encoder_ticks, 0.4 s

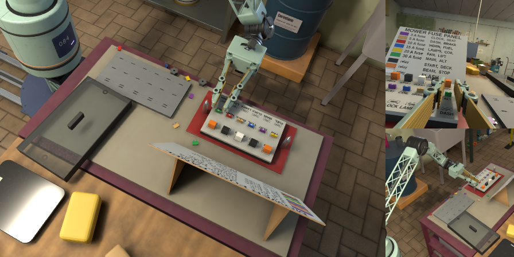R joints -14 61 84 -76 93 -34, 905 -118 940, 2 -99 -10, -100 -2 0, 26. Torso joints 26. Base. Camera 1022 -716 1800, -16 47 -87, 89 44 8
1888,2738,3006,1185,3102,1656,26,26,0,0,2048

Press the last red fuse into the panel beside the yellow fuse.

1887,2663,3033,1245,3080,1727,26,26,0,0,2048
